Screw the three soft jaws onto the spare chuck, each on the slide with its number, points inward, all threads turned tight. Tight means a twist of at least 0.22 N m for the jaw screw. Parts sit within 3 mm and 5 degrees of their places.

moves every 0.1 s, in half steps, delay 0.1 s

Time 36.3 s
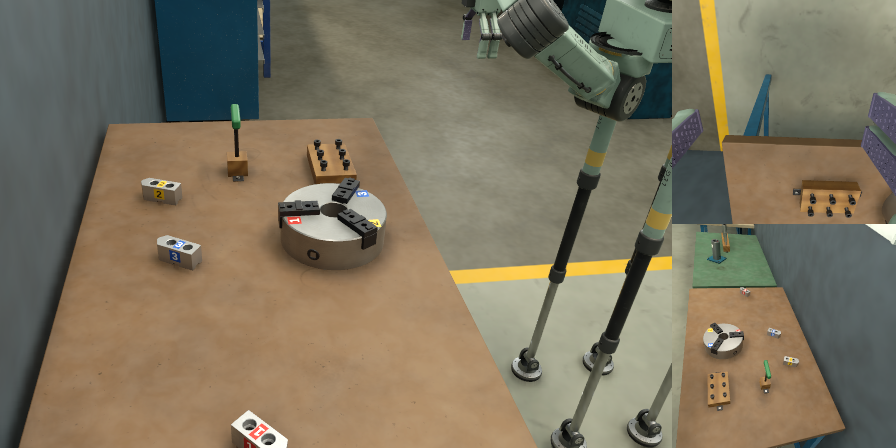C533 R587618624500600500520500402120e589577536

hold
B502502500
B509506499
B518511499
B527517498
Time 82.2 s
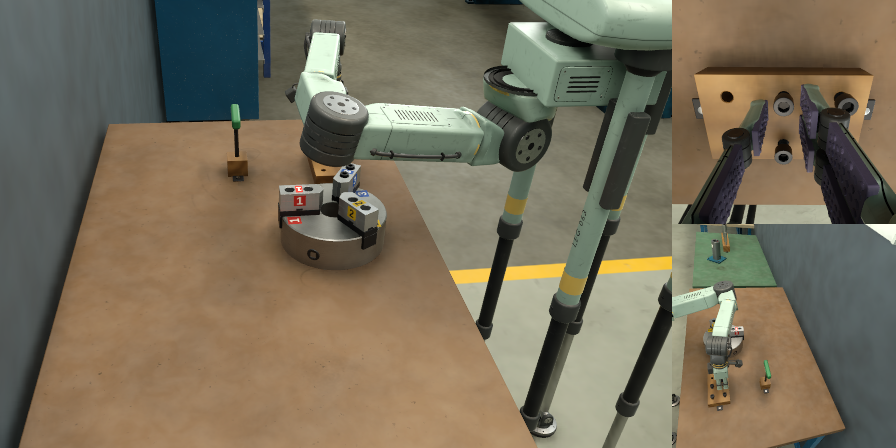C533 R500662575500600500483500599024e503608485

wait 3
R500500500500500500496
R500500500500500500505
hold
hold
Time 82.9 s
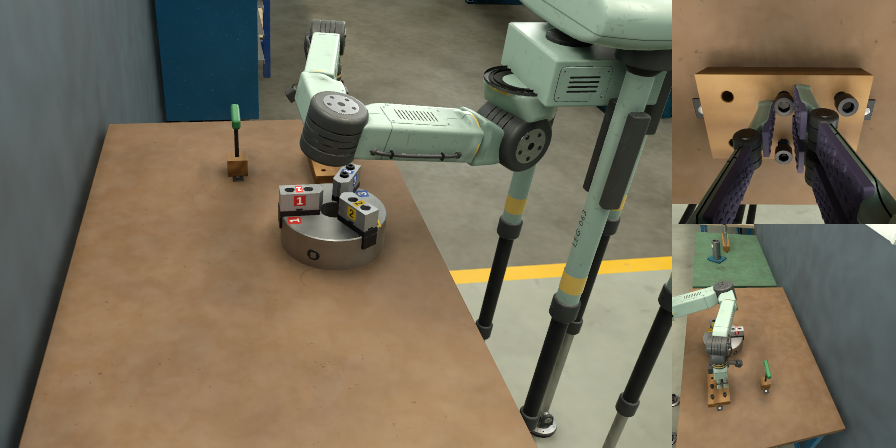C533 R500662575500600500483500599014e503608485

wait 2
R500474500
R501444498
R501412496
R498396491
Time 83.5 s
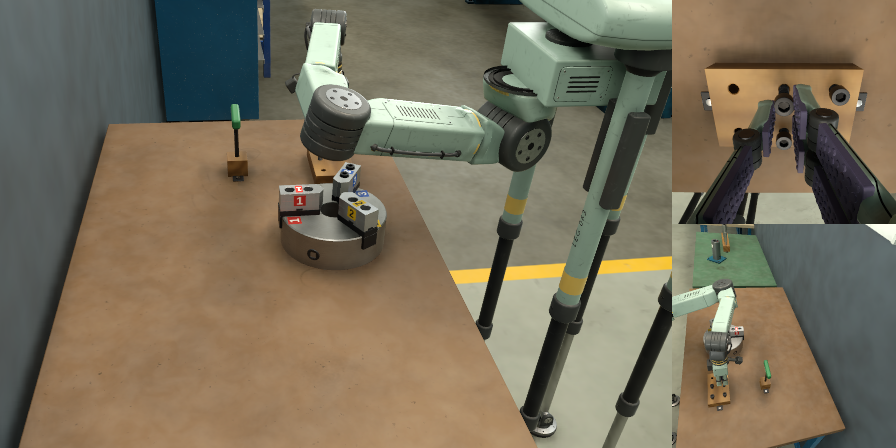C533 R500654574500600500483500599014e504605485

R494394471500500500500e519458485
R491406447e529464465
R485430418e551458434
R480458400e559472420
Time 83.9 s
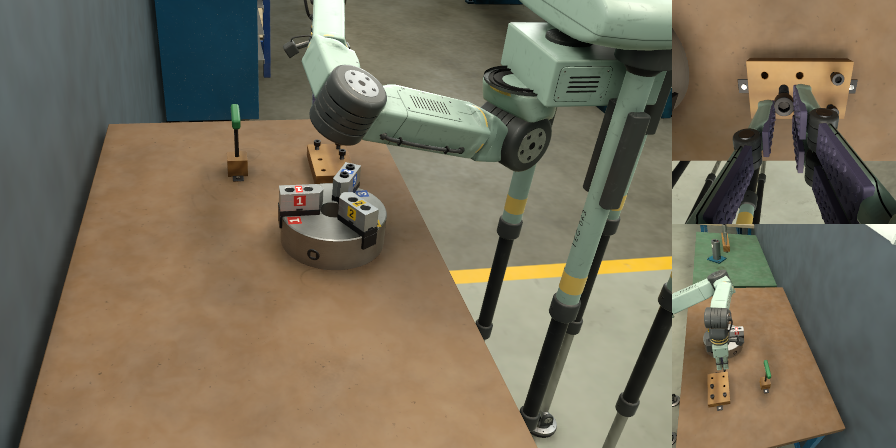C533 R498634567500600501484499599014e508596481

R477482387e562498412
R476494382e572496411
R478500385e574498420
R480500386e578496427
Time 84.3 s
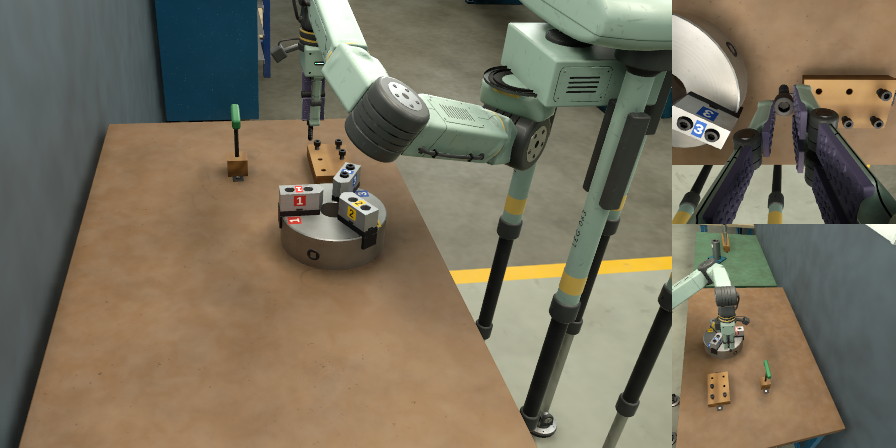C533 R494630543500600501483499599014e522593463

R478500383e580496436
R476500382e573506443
R479500387e572500453
R479502394e570492462
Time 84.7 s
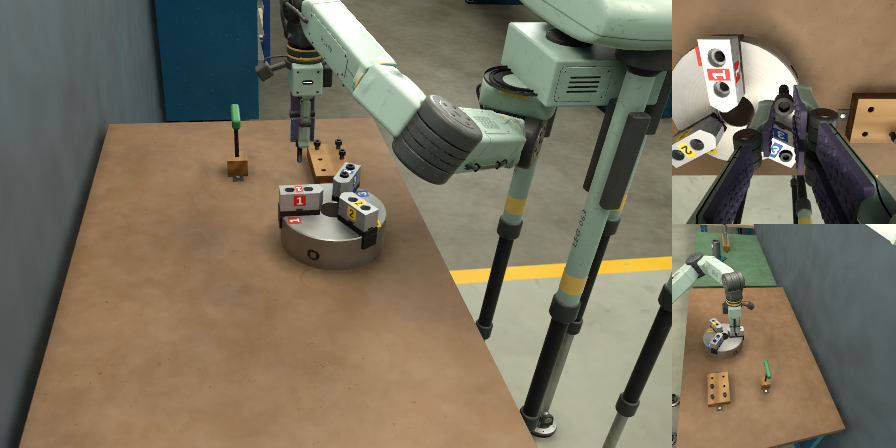C533 R489630519500600501484499599014e538594449

R485510418e552496474
R490518449
R494520477
R498514493
